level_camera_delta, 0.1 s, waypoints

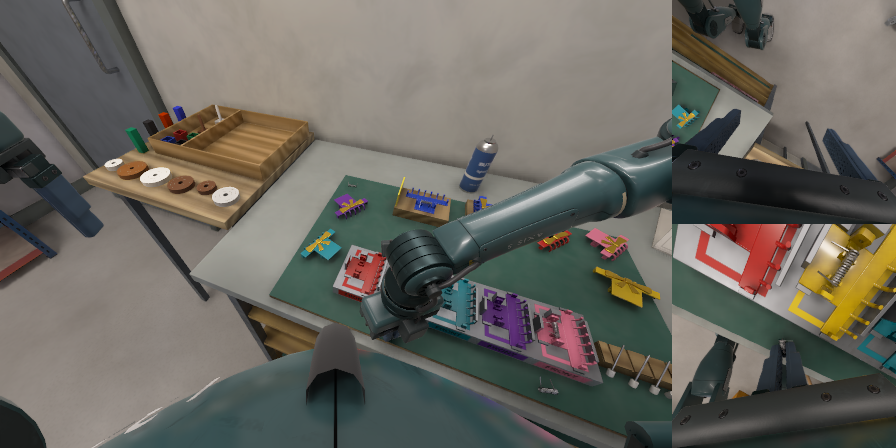R 96 450 173, 0 100 0, 94 0 35, 7. L -343 206 199, 0 100 0, -100 0 0, 110. Base. Head 0 46. Camera 1310, 0 72 70, 100 0 0

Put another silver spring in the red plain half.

R500441510500474501493 L500500500 B500500500 E505501
